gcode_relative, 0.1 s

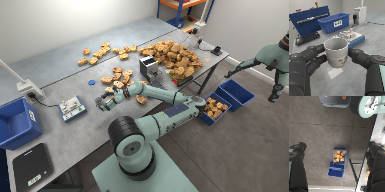R 592 51 432, 0 0 -100, 0 100 0, 152, tips 0 -92 177, 15 90 178, -15 90 178. L 76 607 125, -85 43 -29, 48 87 -12, 51, tips 0 37 177, 15 -36 178, -15 -36 178. Camera 16 58 827, 37 47 -80, 78 -62 0

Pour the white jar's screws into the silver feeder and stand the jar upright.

T2 G91 G1 X-14.0 Y-3.5 Z-11.7 A1.5 B-0.6 C2.3 S35.4
